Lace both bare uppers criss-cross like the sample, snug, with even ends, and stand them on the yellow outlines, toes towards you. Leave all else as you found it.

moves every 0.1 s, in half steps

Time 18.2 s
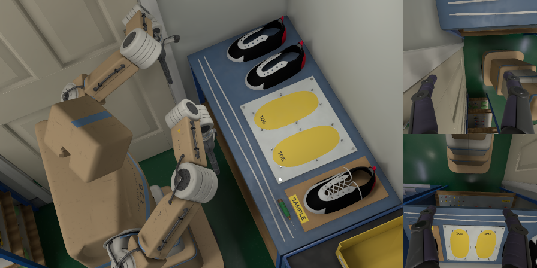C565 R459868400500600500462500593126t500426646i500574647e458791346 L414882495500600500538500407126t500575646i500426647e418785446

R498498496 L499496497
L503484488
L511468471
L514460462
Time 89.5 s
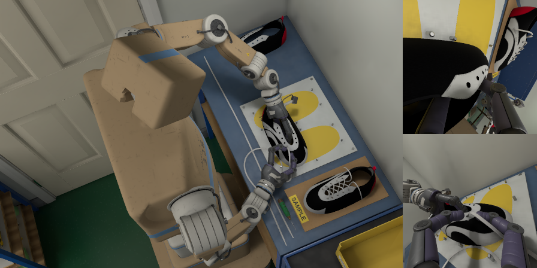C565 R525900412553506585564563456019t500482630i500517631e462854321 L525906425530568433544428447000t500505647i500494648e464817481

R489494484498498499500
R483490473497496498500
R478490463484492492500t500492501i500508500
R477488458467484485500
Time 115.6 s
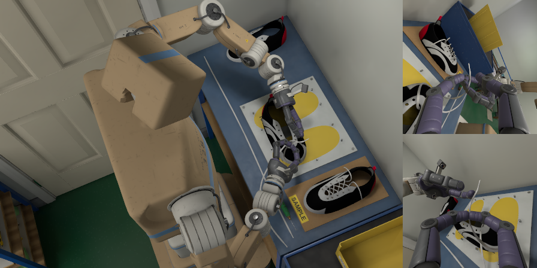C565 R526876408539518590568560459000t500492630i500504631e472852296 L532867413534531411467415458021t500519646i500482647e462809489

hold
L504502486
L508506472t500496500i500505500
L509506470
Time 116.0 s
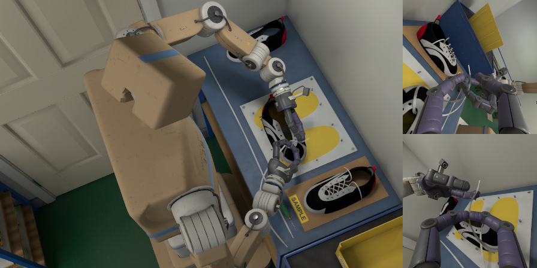C565 R526876408539518590568560459000t500492630i500504631e472852296 L533868411534531411467415458019t500518646i500482647e463810487

L506504478i500505500
L501500487t500496501i500505500
Li500505500
Lt500496500i500505500
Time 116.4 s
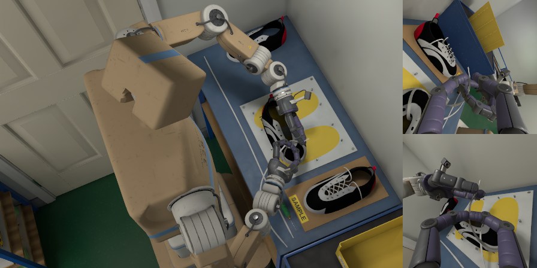C565 R526876408539518590568560459000t500492630i500504631e472852296 L534869408534531411467415458007t500513646i500489647e465811485

Lt500494500i500505500
Lt500494500i500505500
Lt500495500i500505500
Lt500494499i500506499
Lt500493499i500508499
Lt500495498i500506498
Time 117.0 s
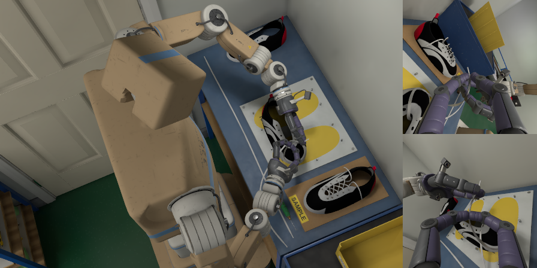C565 R526876408539518590568560459000t500492630i500504631e472852296 L534869408534531411467415458000t500508648i500492649e465811485

Lt500490495i500513494
Lt500485493i500520490
Lt500484492i500522489
hold
hold
Lt500486494
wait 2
Rt500501499i500498498
Rt500496500i500504499
Rt500491500i500511500
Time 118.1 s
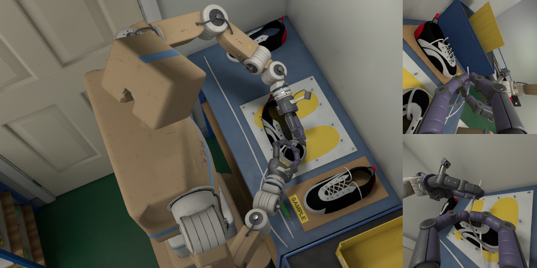C565 R526876408539518590568560459000t500491630i500506631e472852296 L534869408534531411467415458000t500506647i500493648e465811485

Rt500490500i500512500
Ri500510500
hold
Ri500502500
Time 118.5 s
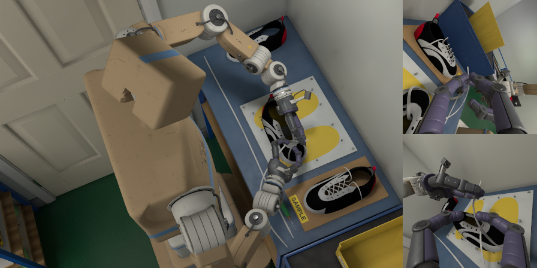C565 R526876408539518590568560459020t500481630i500517630e472852296 L534869408534531411467415458000t500506647i500493648e465811485

hold
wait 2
R494496491
R487492478
R484490462
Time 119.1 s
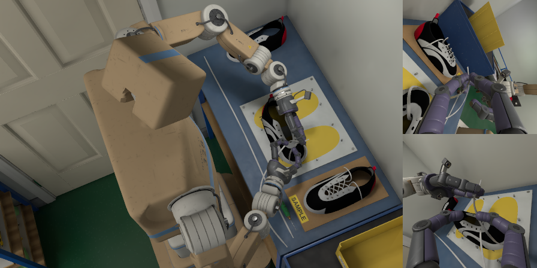C565 R525875406539518590568560459021t500481630i500518630e471851294 L534869408534531411467415458000t500506647i500493648e465811485

R478490447
R479494443488500493500 L498488499
R481498444466498479500 L499472497500502496500
R484504446444496466500 L499448497502504492500
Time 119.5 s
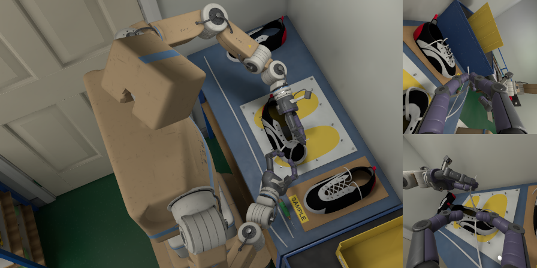C565 R521875395540525588572551453021t500481630i500518630e468848284 L534866407534530411466416458000t500506647i500493648e465810486

R485508444427494458500e501484468 L498424499505504489500
R487512445425490459500 L496406502503504488500
R485514444426484464500 L496394507504504486500
R487512459444486477500e511500502 L494416506502502489500
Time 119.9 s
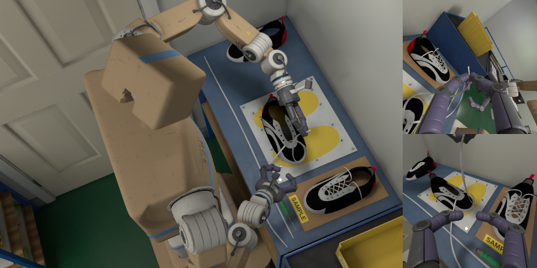C565 R519878383545555570584502445021t500481630i500518630e467845279 L534849408535530411458420457000t500506647i500493648e464798492

R492504479470494488500e543494496 L496454502
R498500496e572486490 L497486501
R500500500500500500500e579482490 L498498499500502500500
Re580478492 L498498499
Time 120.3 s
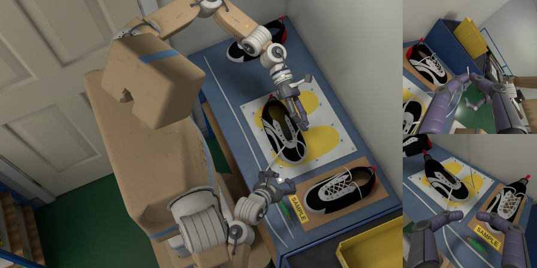C565 R518879380545562564585491448021t500481630i500518630e478843277 L534843408535530411456421457000t500506647i500493648e463794494

Re577476500
Re576476506
Re571476511
Re568476516
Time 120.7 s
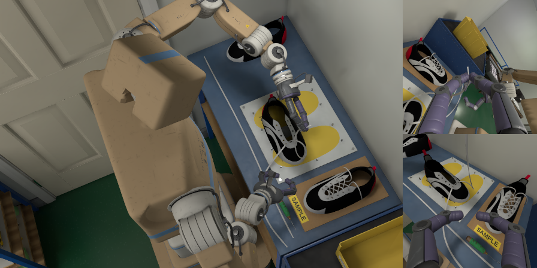C565 R518879380545562564585491448021t500481630i500518630e493838277 L534843408535530411456421457000t500506647i500493648e463795494

Re565474521
R496498500e563474524
Re560472528
Re557472533
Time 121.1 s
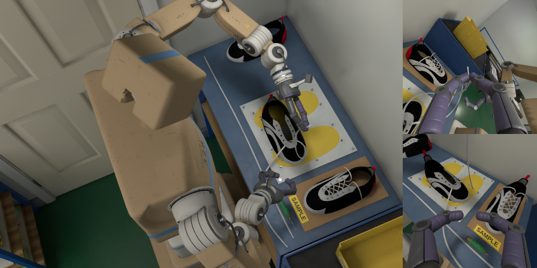C565 R518879380546562564585491448021t500481630i500518630e505833281 L534843408535530411456421457000t500506647i500493648e463794494

R494500494491496499500t500502500i500499500e551472531 L495488504
R491510473466488491500t500504499i500496498e535484526 L491460515501500498500
R485518456441478485500t500501500i500499500e522496530 L485432528503500499500
R478524447429470485500t500502499i500497499e525492525 L477424545503498502500
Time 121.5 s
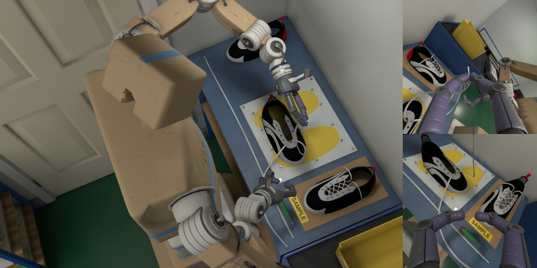C565 R518882375544572554588477458016t500484629i500516629e513830287 L533837411535530411456422456000t500506647i500493648e461789498

R479526450432468489500t500499501i500501501e489512503 L474432554503498507500
R487524452439470493500e441546485 L476446555501498510500
R485522456449474499500 L476456546501500510500
R485526456452472501500 L477460545502498508500
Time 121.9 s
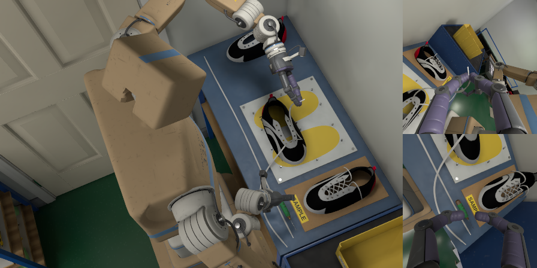C565 R515888365538588528592462491017t500483630i500516630e506835286 L528825422535533412461420454000t500506647i500493648e453780505

R488532455447466505500 L480462544502498508500
R490540447439460512500 L482468541502498508500
R486550438435452521500 L488478523501500505500
R486556435434448528500
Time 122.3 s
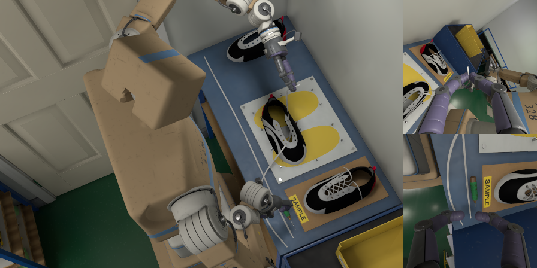C565 R512896354526597500592475531017t500483630i500516630e498842290 L525819430534536413466419452000t500506647i500493648e447775508

R487548448448458527500 L498496499
R492530467467472520500
R494512482485486509500
R497502493
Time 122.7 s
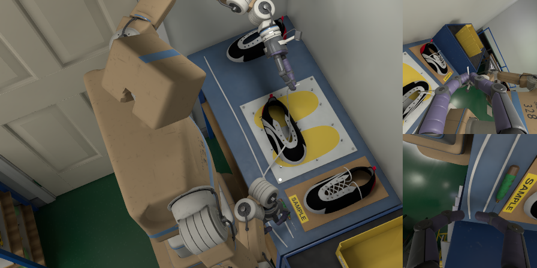C565 R510904345514597479584500554017t500483630i500517630e494846295 L525819431534537413466419452000t500506647i500493648e447775508

hold
hold
hold
hold
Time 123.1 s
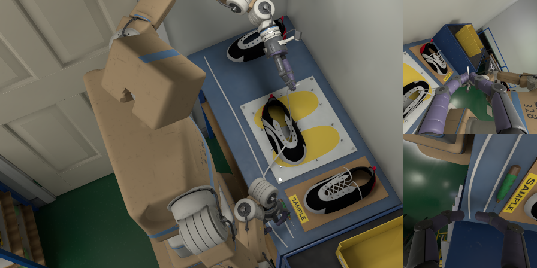C565 R510904345514597479584500554017t500483630i500517630e494846295 L525819430534537413466419452000t500506647i500493648e447775508

hold
hold
hold
hold
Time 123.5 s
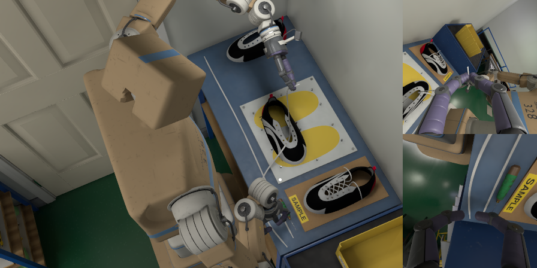C565 R510904345514597479584500554017t500483630i500517630e494846295 L525819430534537413466419452000t500506647i500493648e447775508

hold
hold
hold
hold
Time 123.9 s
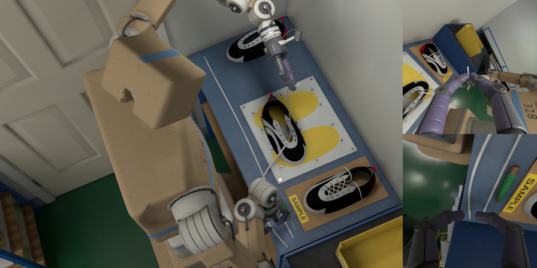C565 R510904345514597479584500554017t500483630i500517630e494846295 L525819430534537413466419452000t500506647i500493648e447775508

hold
hold
hold
hold
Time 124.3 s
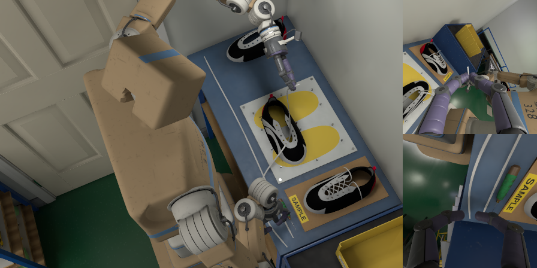C565 R510904345514597479584500554017t500483630i500517630e494846295 L525819430534537413466419452000t500506647i500493648e447775508

hold
R519484535522516490500t500494500i500506501 L508498472499500495500
R535472573545534480500t500492500i500509500 L520496444496502491500
R543468594555544475500t500493500 L531496418497504486500
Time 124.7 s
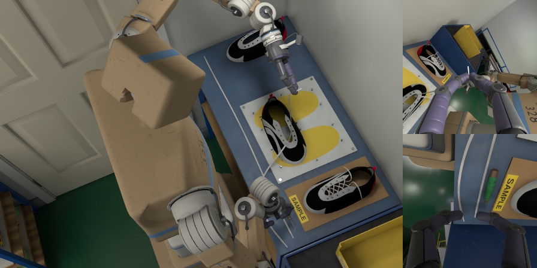C565 R514901353519598491589487544026t500478630i500521631e494846296 L527819425535534413463420454000t500506647i500493648e450777506

R542474601556544473500 L536498407498504485500
R536480602554542472500 L538502404498502487500
R531486606555542471500 L538508404498500492500e567516445
R527490610556538473500 L537518405
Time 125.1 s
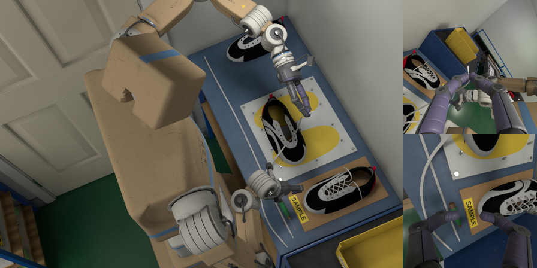C565 R523898374539590518591460505034t500475630i500525630e493848303 L535820406535530411455422456000t500506647i500493648e463780497

R521492611559534480500 L536526407
R512496603562526491500 L532530414
R507498596567520501500e408518509 L527528425
R502502588573512514500e440508498 L519518450
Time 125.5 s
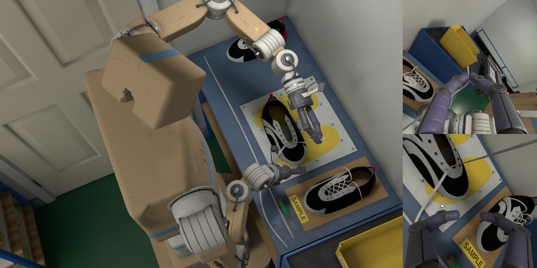C565 R528897397552574543585459468034t500475630i500525630e474854310 L542826388535530411455422456000t500506647i500493648e473786483

R500504577578506526500e470502496 L509508477
R496508568578502541500e498500496 L501500494
R492510559575498546500
R496510542552496534500
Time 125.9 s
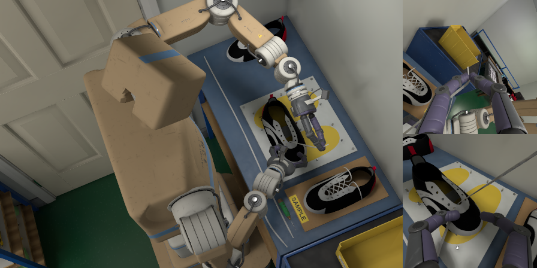C565 R528898412540553575588500453034t500475630i500525630e471854311 L543827385536530411455422456000t500506647i500493648e475787481

R499508528525498517500
R501502514
R499500506502498501500
hold
